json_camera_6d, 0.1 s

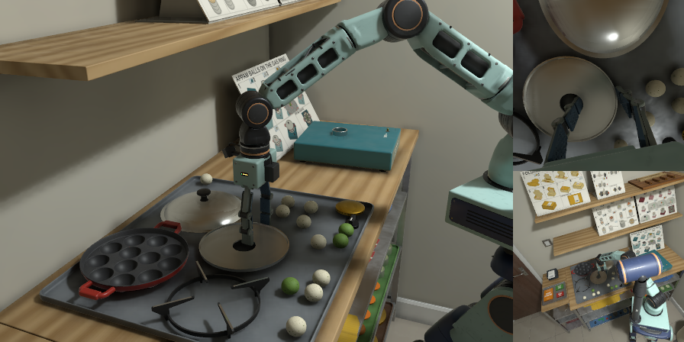R 1 129 1142, 2 92 40, 47 -36 81, 75. Base. Camera 595, -2 -92 -39
{"arm": {"position": [0.001, 0.129, 1.142], "rotation": [-0.882, -0.169, 0.440, 0.471, -0.360, 0.805], "gripper": 0.075}, "base": [0.000, 0.000, 0.000]}

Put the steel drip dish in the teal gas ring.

{"arm": {"position": [0.001, 0.126, 1.140], "rotation": [-0.882, -0.169, 0.440, 0.471, -0.359, 0.806], "gripper": 0.070}, "base": [0.000, 0.000, 0.000]}
